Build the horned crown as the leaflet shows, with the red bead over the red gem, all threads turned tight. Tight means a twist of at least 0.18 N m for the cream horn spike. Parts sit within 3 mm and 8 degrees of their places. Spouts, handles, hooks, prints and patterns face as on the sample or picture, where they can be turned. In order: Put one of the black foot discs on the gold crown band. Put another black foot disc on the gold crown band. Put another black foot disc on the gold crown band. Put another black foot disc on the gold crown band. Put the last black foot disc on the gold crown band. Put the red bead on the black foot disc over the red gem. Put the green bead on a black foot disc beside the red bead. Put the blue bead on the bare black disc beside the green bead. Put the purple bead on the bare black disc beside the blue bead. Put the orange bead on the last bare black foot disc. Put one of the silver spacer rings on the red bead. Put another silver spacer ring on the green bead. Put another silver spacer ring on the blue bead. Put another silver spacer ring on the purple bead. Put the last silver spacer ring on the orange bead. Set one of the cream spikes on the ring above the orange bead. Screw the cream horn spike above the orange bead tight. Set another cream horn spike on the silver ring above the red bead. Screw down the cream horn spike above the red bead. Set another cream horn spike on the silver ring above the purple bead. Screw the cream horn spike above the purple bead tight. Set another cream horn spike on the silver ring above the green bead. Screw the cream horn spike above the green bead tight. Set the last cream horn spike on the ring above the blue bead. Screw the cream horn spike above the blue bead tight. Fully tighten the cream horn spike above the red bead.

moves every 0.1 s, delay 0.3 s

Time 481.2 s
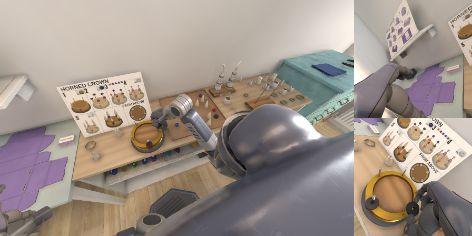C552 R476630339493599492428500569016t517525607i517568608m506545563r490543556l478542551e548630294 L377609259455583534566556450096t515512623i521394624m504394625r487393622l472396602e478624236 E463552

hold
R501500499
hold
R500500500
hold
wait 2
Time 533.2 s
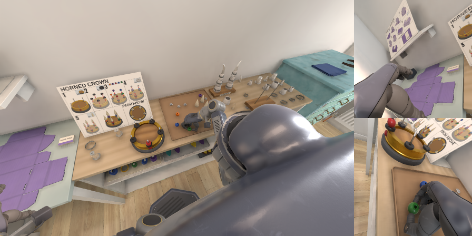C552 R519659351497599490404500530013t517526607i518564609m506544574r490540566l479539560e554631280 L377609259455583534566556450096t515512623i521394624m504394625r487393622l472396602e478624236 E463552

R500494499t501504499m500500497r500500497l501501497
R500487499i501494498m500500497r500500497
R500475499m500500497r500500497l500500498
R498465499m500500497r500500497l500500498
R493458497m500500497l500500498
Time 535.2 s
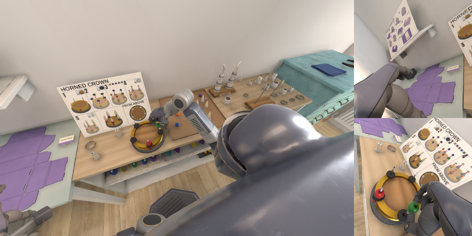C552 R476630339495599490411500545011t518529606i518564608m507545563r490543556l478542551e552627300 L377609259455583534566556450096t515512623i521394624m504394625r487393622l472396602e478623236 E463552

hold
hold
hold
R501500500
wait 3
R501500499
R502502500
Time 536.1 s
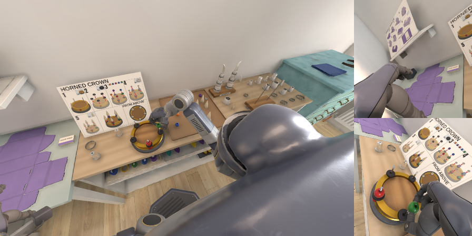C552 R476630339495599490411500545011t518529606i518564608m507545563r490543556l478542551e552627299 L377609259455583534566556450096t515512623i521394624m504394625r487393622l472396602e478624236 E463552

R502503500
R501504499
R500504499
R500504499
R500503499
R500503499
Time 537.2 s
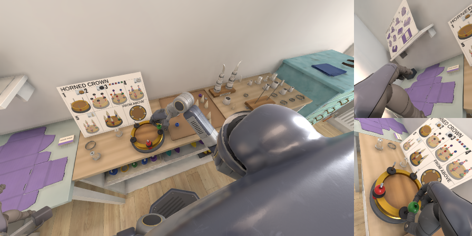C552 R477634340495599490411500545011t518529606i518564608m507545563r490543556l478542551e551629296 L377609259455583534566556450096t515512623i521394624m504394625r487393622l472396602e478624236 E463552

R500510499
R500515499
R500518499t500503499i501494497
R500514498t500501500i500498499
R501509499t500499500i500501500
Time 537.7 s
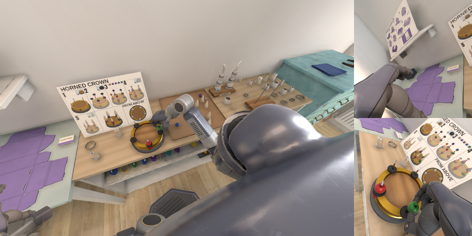C552 R477637340495599490411500545011t518529606i518564608m507545563r490543556l478542551e551629293 L377609259455583534566556450096t515512623i521394624m504394625r487393622l472396602e478624236 E463552

Rt500498500i500502500
Rt500496501i500503500
R500499499t500495500i500504500
Rt500497499
R500498499t499499499i499502499m500499505r500499502l500498504
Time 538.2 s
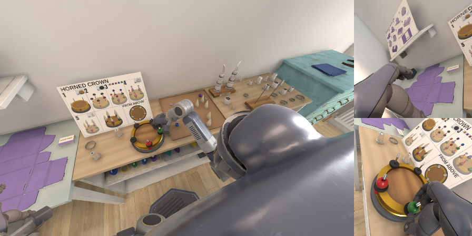C552 R477643340495599490411500545014t518527607i518566608m507545563r490543556l478542551e548632287 L377609259455583534566556450096t515512623i521394624m504394625r487393622l472396602e478624236 E463552

R500492499m500499506r500498506l500499503
R501484499m500500506r500499504l501498506
R504475502m500500506l501500503
R510471508500502500500t500498500i500502500m500500505r500500502l500500503e512488528
R519485516500508500500m500499504l500500502e510494510
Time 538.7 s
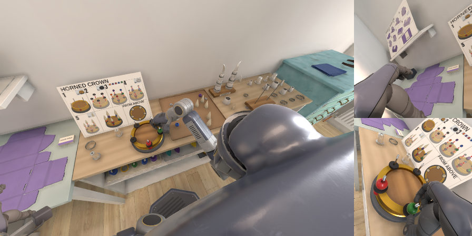C552 R477640340495599490411500545019t517524606i517570608m507544568r490541560l478540554e549631288 L377609259455583534566556450096t515512623i521394624m504394625r487393622l472396602e478624236 E463552

R528505524500514500500r500500502e504503487
R533519528500515500500r500500502e499508476
R534526528500515500500r500500502l501500501e496508475
R532529526500514500500r500500502e494507476
R527529523501512500500e492506480
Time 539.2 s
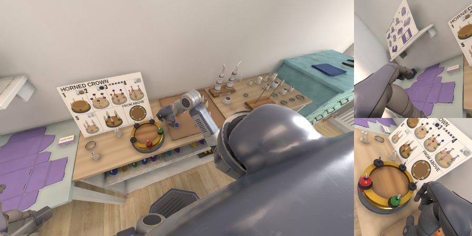C552 R486635348494599491418500557021t517522606i517572608m507543574r490541563l478540558e553629294 L377609259455583534566556450096t515512623i521394624m504394625r487393622l472396602e478623236 E463552

R517524514501508500500r500499501l500499501
R508517506r500499501
R502509501
hold
R500499499
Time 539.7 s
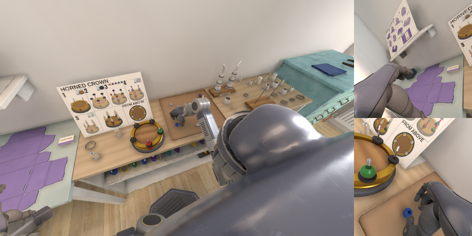C552 R500649359491599492431500573021t517522606i517572608m507543574r490541565l479539560e549632282 L377609259455583534566556450096t515512623i521394624m504394625r487393622l472396602e478624236 E463552

hold
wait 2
R500504499
R500509499
R499513499
R500514499t500504500i500496500
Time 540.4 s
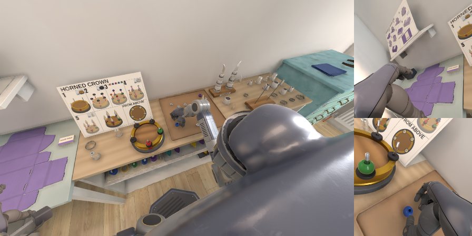C552 R501651360492599493431500573021t517522606i517572608m507543574r490540566l478539560e548633281 L377609259455583534566556450096t515512623i521394624m504394625r487393622l472396602e478624236 E463552

R500512499t500505500i500495500
R500508499i500495500
R500504499i501495500
Rt500502500i501495500
Rt500502500i500495500
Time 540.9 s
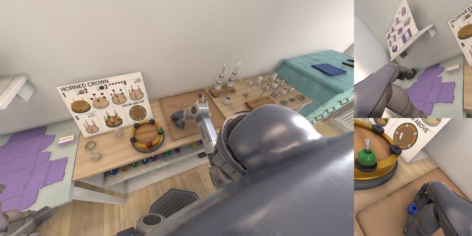C552 R500658360492599493431500573017t517524606i517569608m507543574r490540566l478539560e545633277 L377609259455583534566556450096t515512623i521394624m504394625r487393622l472396602e478624236 E463552

Rt500499500i500499500
Rt500501499i500498499m500500499r500500499l500501499
Rt500504498i501496497m500500497r500500497l501500497
R500498499t500505498i501495497l501501497
R500493499t500506498i501494498m500500497r500500497
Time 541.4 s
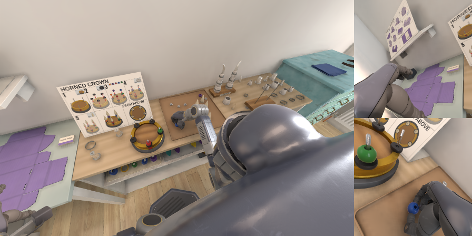C552 R500659360492599493431500573012t517526607i518564608m507543574r490540566l478539560e545634277 L377609259455583534566556450096t515512623i521394624m504394625r487393622l472396602e478624236 E463552

R500486499m500500497r500500497l501500497
R501473499i501493498m500500497l500500498
R499462499m500500497r500500497l500500498
R491455498500499500500m500500497r500501497l500500498e523489534
R481455497500498500500
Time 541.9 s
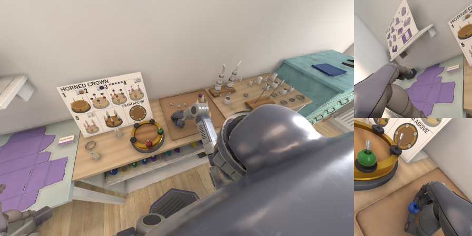C552 R500656360492599493431499573010t517529606i518564608m507543570r490540562l479540556e546633278 L377609259455583534566556450096t515512623i521394624m504394625r487393622l472396602e478624236 E463552

R467465496499497500500m500500497r500501498l500501498
R454476496499495500500
R449482496500494500500
R449485495501495500500m500501499r500501499l500501499
R454490495500495501500
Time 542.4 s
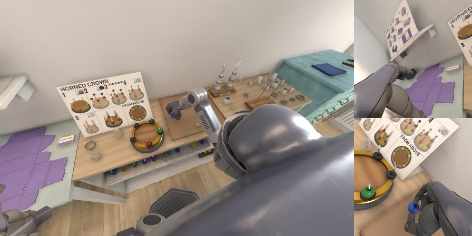C552 R492634359492599492429500571009t517529606i518564608m507543566r490541558l479540553e555627296 L377609259455583534565556450096t515512623i521394624m504394625r487393622l472396602e478624236 E463552

R462494496500496501500e485487523
R475501497m500501499r499501499l500501499e491493512
R487507498501499501500
R495506498
hold
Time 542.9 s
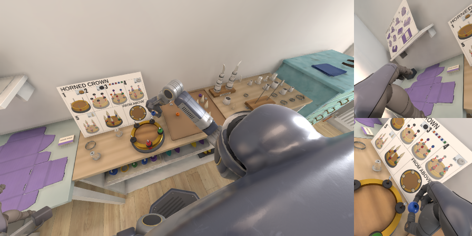C552 R467628358494599491423501563010t517529606i518564608m507544563r490542557l478541552e548619315 L377609259455583534566556450096t515512623i521394624m504394625r487393622l472396602e478623236 E463552

R500500499500500500500
hold
hold
R501501500
R502502500
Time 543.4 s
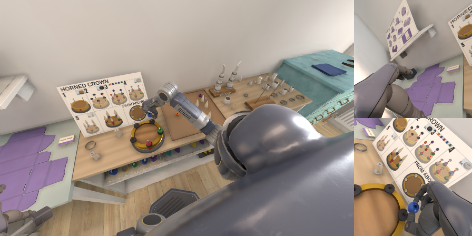C552 R463630358493599492422500563010t517529606i518564608m507545563r489543556l478542551e547619316 L377609259455583534566556450096t515512623i521394624m504394625r487393622l472396602e478623236 E463552

R502503500
R501504499
R500504499
R500504499
R501504499
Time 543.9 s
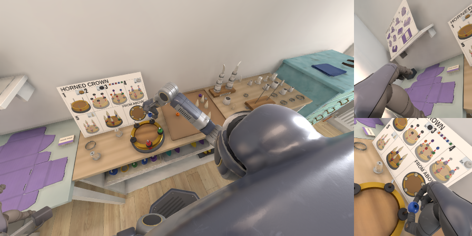C552 R463631358493599492422500563010t517529606i518564608m507545563r489543556l478542551e547620315 L377609259455583534566556450096t515512623i521394624m504394625r487393622l472396602e478623236 E463552

R501504499
hold
hold
hold
R500504499
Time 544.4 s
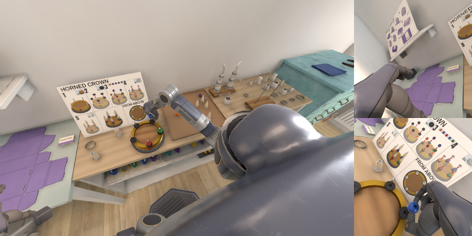C552 R463634358493599491422500563010t517529606i518564608m507545563r489543556l478542551e547621313 L377609259455583534566556450096t515512623i521394624m504394625r487393622l472396602e478623236 E463552

R500510499
R500515499
R500517498t500503499i501494497
R500514499t500501500i500498499
R501509499t500499500i500501500
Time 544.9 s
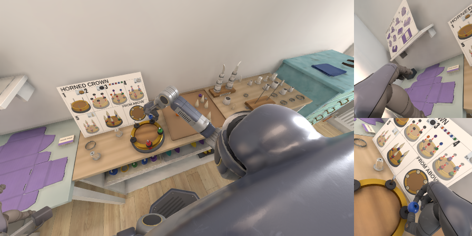C552 R463636358493599492422500563010t517529606i518564608m507545563r489543556l478542551e547622312 L377609259455583534566556450096t515512623i521394624m504394625r487393622l472396602e478623236 E463552

R500504499t500498500i500502500
Rt500496501i500503500
R500499499t499495500i499504500
Rm500499505r500500503l501498503
Rt500499499i500502499m500499506r500499504l501497504
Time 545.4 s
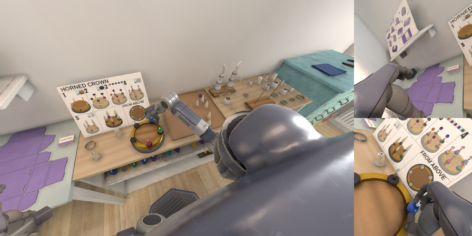C552 R463643358493599492422500563013t517528607i517566608m507545563r489543556l478542551e547624308 L377609259455583534566556450096t515512623i521394624m504394625r487393622l472396602e478623236 E463552

R500498499m500500506r500498507l500499503
R500492499m500500506r500499504l500500502
R501483499m500500505r500501503l500500502
R505472503m500499504r500500502
R510466507500502500500t499498500i499502500r500500502l500500502e504486521
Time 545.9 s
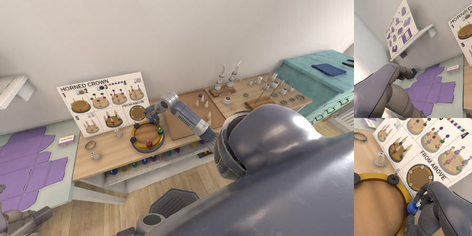C552 R463643358493599492422500563018t517524606i517570608m507544568r490541560l478540554e547624308 L377609259455583534566556450096t515512623i521394624m504394625r487393622l472396602e478623236 E463552

R518474514500508500500l501500502
R526488522500515500500r500500502
R533499527500518500500l501500501
R537506530500518500500r500499501l500500501
R539508532500518500500
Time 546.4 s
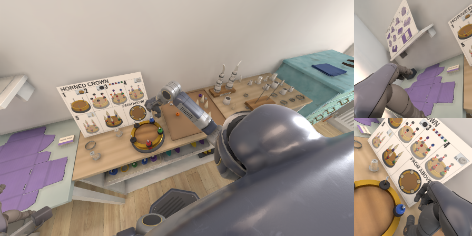C552 R468630362493599492426500567020t516522606i517572607m507543574r490541564l478540557e549619315 L377609259455583534566556450096t515512623i521394624m504394625r487393622l472396602e478624236 E463552

R539508533500518500500e509500494
R538508532500518500500l501499501e509499497
R538508532501519499500e507499498
R538508532501519499500e505499500
R538508532500518500500e504497502
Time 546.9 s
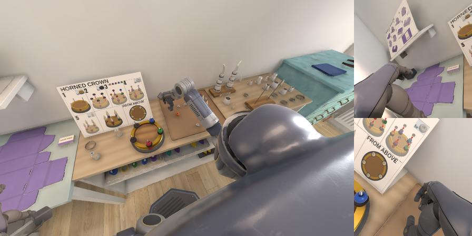C552 R488632378490599494453500588021t516522606i517572607m507543574r490540566l478540559e553621310 L377609259455583534566556450096t515512623i521394624m504394625r487393622l472396602e478624236 E463552

R538508531500518500500e504496504
R538507531501518500500e504495506
R538508532501518499500e503494508
R538508532500518499500e502492510
R537507531500518500500e501490512
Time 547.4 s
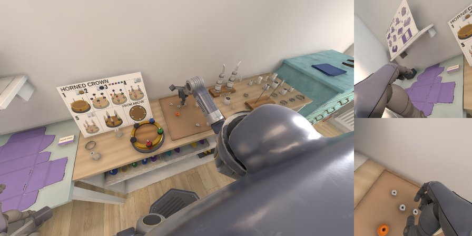C552 R509637396489599498486500599021t516522606i517572607m507543574r490540566l479539560e556620311 L377609259455583534566556450096t515512623i521394624m504394625r487393622l472396602e478624236 E463552

R537507531501519500500e501489513
R538507532501519500500
R537508531501518500500
R532510527501517499500
R526511522501515499500
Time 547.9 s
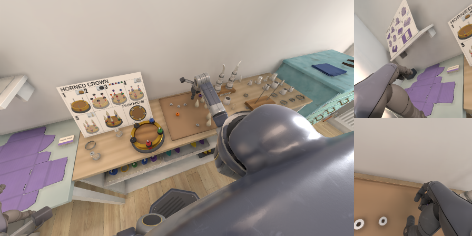C552 R531642414489599502521501598021t516522606i517572607m507543574r490540566l479539560e557615317 L377609259455583534565556450096t515512623i521394624m504394625r487393622l472396602e478624236 E463552

R516513514501509500500
R509513506
R503508501
hold
hold
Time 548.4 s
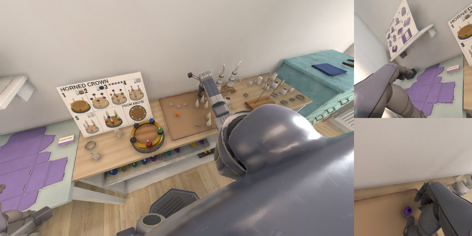C552 R547649428490599505547500588021t516522606i517572607m507543574r490540566l479539560e555608324 L377609259455583534566556450096t515512623i521394624m504394625r487393622l472396602e478624236 E463552

hold
hold
hold
R499498498
hold
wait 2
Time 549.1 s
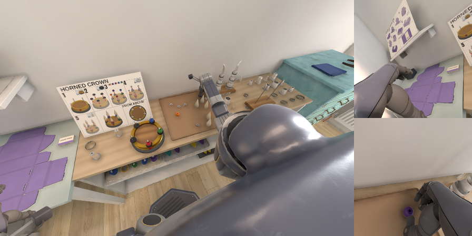C552 R548651428490599506547500588021t516522606i517572607m507543574r490540566l479539560e555608324 L377609259455583534566556450096t515512623i521394624m504394625r487393622l472396602e478624236 E463552

R501503499
R501508499
R500512499
R500513499t501504500i501496500
R500511499t501505500i501495500
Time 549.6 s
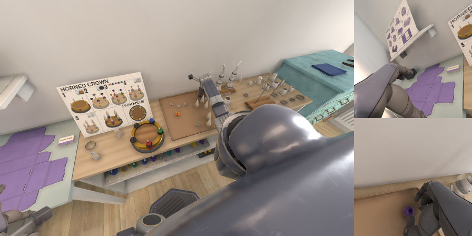C552 R548652428490599506547500588021t516522606i517572607m507543574r490540566l479539560e555609324 L377609259455583534566556450096t515512623i521394624m504394625r487393622l472396602e478624236 E463552

R500507498
R500502499i500495500
R500500499t500501500i500495500
Rt500502500i500495500
Rt500499500i500499500
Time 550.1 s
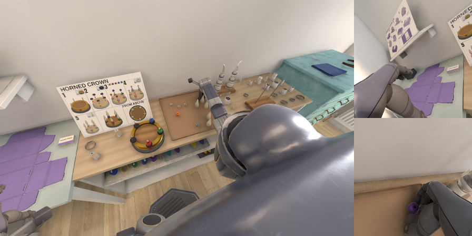C552 R548658428490599506547500588014t517526606i518567607m507543574r490540566l479539560e554610324 L377609259455583534566556450096t515512623i521394624m504394625r487393622l472396602e478624236 E463552

Rt500501499i500498499m500500499r500500499l500500499
Rt501504498i501496498m500500497r500500497l500500497
R500498499t501505498i501495497l501500497
R500493499t500506499i501494498m500500497r500500497
R500485499i501493498m500500497r500500497l501501497
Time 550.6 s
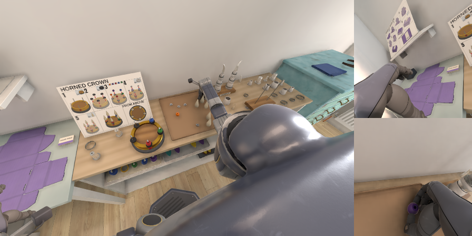C552 R548658428490599506547500588012t517527606i518564608m507543573r490540566l479539559e554610324 L377609259455583534566556450096t515512623i521394624m504394625r487393622l472396602e478624236 E463552

R500472499t500505498m500500497e507493504
R499461497m500500497r500500497l500500498
R492455492499498500500m500500497r500501497l500500498
R483457486499495500500
R471469478500492500500m500500497r500501497l500501498
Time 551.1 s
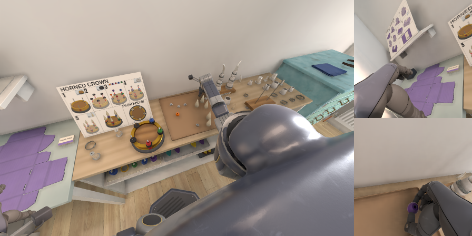C552 R548650428490599506547499588010t517529606i518564608m507543568r490540561l479540554e555608324 L377609259455583534566556450096t515512623i521394624m504394625r487393622l472396602e478624236 E463552

R462484470500489500500
R458492467500487500500e498513488
R458495467500487500500m500501499r500501499l500501499e498512489
R457496467500487500500e495511490
R456496467499487500500
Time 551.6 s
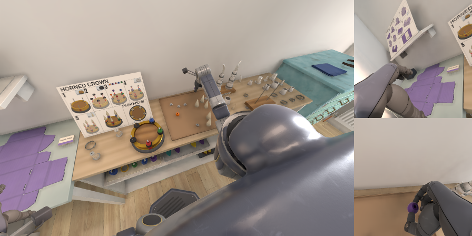C552 R534634418490599504534499594009t518529606i518564608m507543564r490541557l478540552e556610322 L377609259455583534566556450096t515512623i521394624m504394625r487393622l472396602e478624236 E463552

R457495466499488500500m500501499r499501499
R457496466500488500500
R457496467500487500500e492506496
R458495467499488500500e493503499
R458495467499488501500e491502500
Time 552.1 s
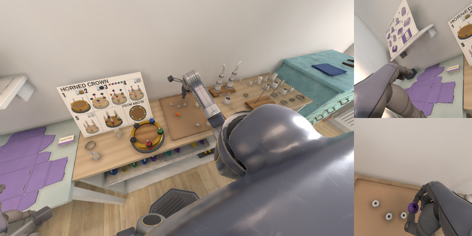C552 R510632401489599502512499599010t518529606i518564608m507545563r490542556l478541551e553616317 L377609259455583534566556450096t515512623i521394624m504394625r487393622l472396602e478623236 E463552

R458495467500487501500e489502501
R457495467500487500500e488501503
R457495467500488500500e487500504
R458496467500488500500e486498505
R458496467500488500500e484497507
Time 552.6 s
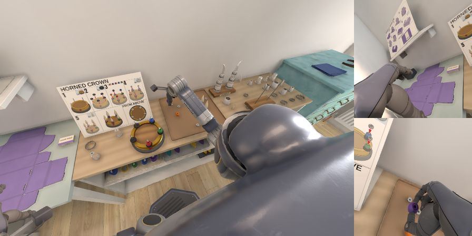C552 R486629383489599499488500599010t518529606i518564608m507545563r489542556l478541551e548619315 L377609259455583534566556450096t515512623i521394624m504394625r487393622l472396602e478623236 E463552

R458495467500488500500e482496508
R458495468499488501500e481495509
R458495467499487501500e480494509
R459496468500488500500e478493509
R463498472500489500500e480494507
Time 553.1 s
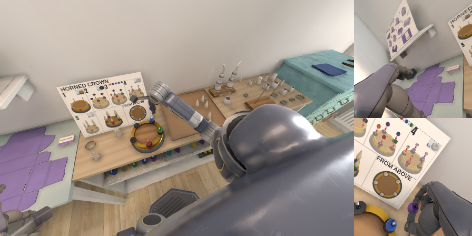C552 R462627366490599497465500594010t518529606i518564608m507545563r489542556l478541551e540618319 L377609259455583534566556450096t515512623i521394624m504394625r487393622l472396602e478624236 E463552

R470502477500490500500e485496503
R482506485500494501500e491500499
R491509491500498501500
R497507496
hold
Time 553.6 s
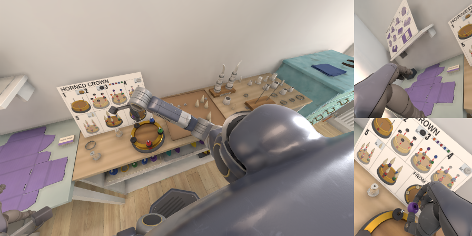C552 R442627352491599494447500585010t518529606i518564608m507545563r489542556l478541551e530615323 L377609259455583534566556450096t515512623i521394624m504394625r487393622l472396602e479624236 E463552

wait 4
R501499500
hold
hold
hold
R501501499t500504498i502492496r500501500
R502502499
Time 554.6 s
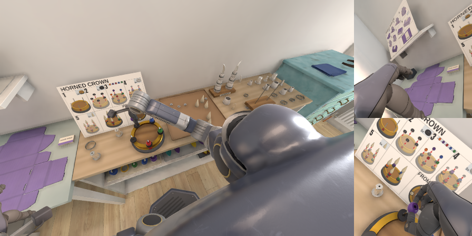C552 R441629351491599494446500584010t518529606i518564608m507545563r489542556l478541551e529616322 L377609259455583534566556450096t515512623i521394624m504394625r487393622l472396602e478624236 E463552

R502503499
R501504499
R500505499
R500504499
R500504499
R501504500
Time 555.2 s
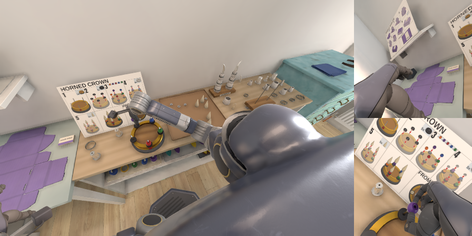C552 R441631351491599494446500584010t518529606i519564608m507545563r490543556l478541551e530617321 L377609259455583534566556450096t515512623i521394624m504394625r487393622l472396602e478624236 E463552

R501503500
hold
hold
hold
R500504498
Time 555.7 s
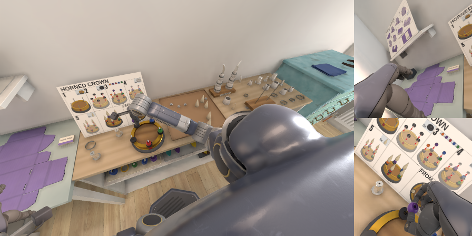C552 R442634351491599494446500584010t518529606i519563608m507545563r490543556l478541551e530618320 L377609259455583534566556450096t515512623i521394624m504394625r487393622l472396602e478624236 E463552

R500510498
R500515499
R501517500t500503499i500494497
R501515499t500501499i500498499
R500509499t500499500i500501500
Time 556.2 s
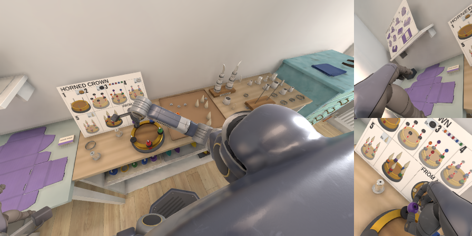C552 R441637351491599494446500584010t518529606i519563608m507545563r490543556l478541551e531619318 L377609259455583534566556450096t515512623i521394624m504394625r487393622l472396602e478624236 E463552

Rt500498500i501502500
Rt499496500i500503500
Rt500495500i500504500
Rt499496500i499504500m500499505r500498503l500500503
Rt500499500m500498507r501497504l500499503
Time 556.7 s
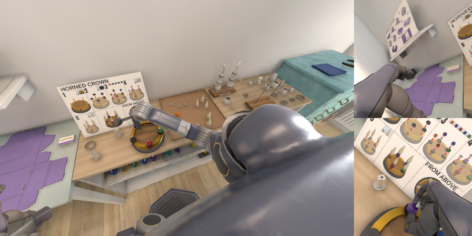C552 R441642351491599494446500584013t518527607i518566608m507545563r490543556l478541551e532621315 L377609259455583534566556450096t515512623i521394624m504394625r487393622l472396602e478624236 E463552

R501493499m500498507r500498506l501498506
R502485500m500500506l501499504e499493509
R506473502m500500505l500500503
R513467506t499498500i499502500r500500502l500500502
R527479513r500500502
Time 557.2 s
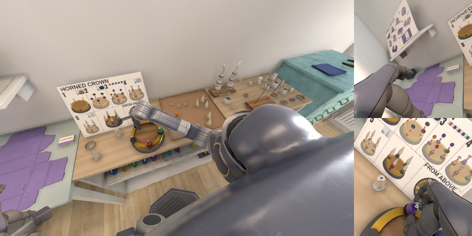C552 R442640351491599494446500584018t517524607i517570608m507543570r490540561l478540556e532621316 L377609259455583534566556450096t515512623i521394624m504394625r487393622l472396602e478624236 E463552

R539496520r500500502
R544507523r500500502l501500501e530509486
R545511523500499500500e529509483
R544513522e525509481
R543513522l500499501e521508481
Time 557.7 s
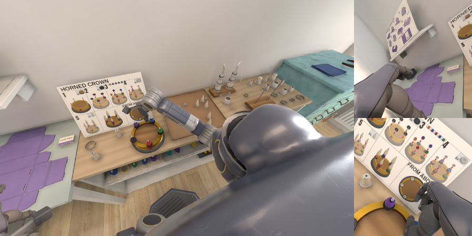C552 R455631358490599494446500584021t516522607i517572608m507543574r490540565l478540558e537619318 L377609259455583534566556450096t515512623i521394624m504394625r487393622l472396602e478624236 E463552

R544513522e518506482
R544513522e516505484
R544514523e514503487
R543514523e513501489
R540516520e511500491
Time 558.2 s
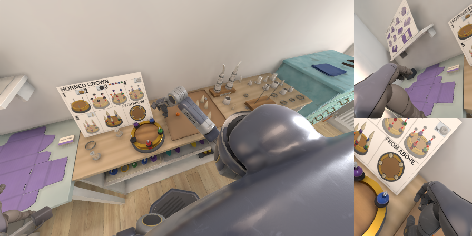C552 R480639370490599494445500584021t516522607i517572608m507543574r490540566l479539560e550624307 L377609259455583534566556450096t515512623i521394624m504394625r487393622l472396602e478624236 E463552

R534518517
R521517510
R509513504
R503507501
hold
